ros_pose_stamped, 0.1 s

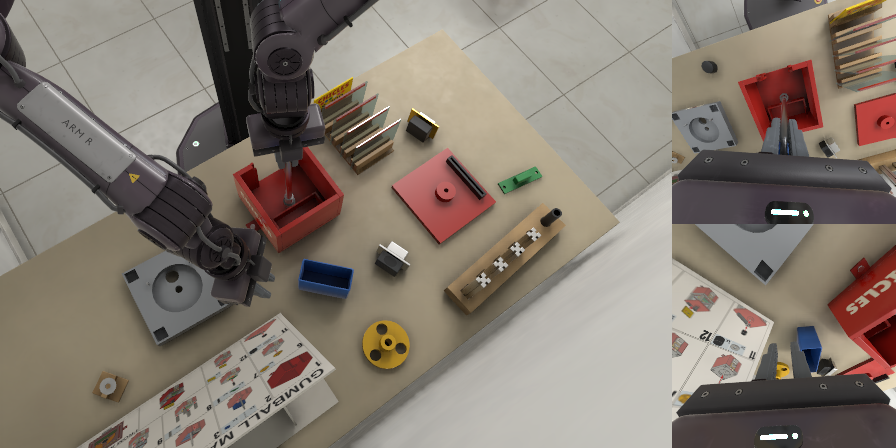R 595 -13 917, 13 34 -93, -93 36 0, 19. L 406 56 997, 0 0 -100, -7 100 0, 11. Base. Camera 816 9 1783, -34 13 -93, 18 98 7
right_pose: {position: {x: 0.5948, y: -0.0125, z: 0.9167}, orientation: {x: -0.556, y: 0.811, z: 0.104, w: 0.150}}
right_gripper: {position: 0.0185}
left_pose: {position: {x: 0.4064, y: 0.0557, z: 0.9971}, orientation: {x: 0.033, y: -0.999, z: 0.000, w: 0.001}}
left_gripper: {position: 0.0113}
base: {forward: 0.0000, left: 0.0000, turn_left: 0.000}

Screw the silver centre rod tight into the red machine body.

right_pose: {position: {x: 0.5955, y: -0.0125, z: 0.9166}, orientation: {x: -0.556, y: 0.811, z: 0.104, w: 0.150}}
left_pose: {position: {x: 0.4089, y: 0.0550, z: 0.9974}, orientation: {x: -0.209, y: -0.978, z: 0.000, w: 0.002}}
left_gripper: {position: 0.0003}
base: {forward: 0.0001, left: -0.0003, turn_left: 0.000}
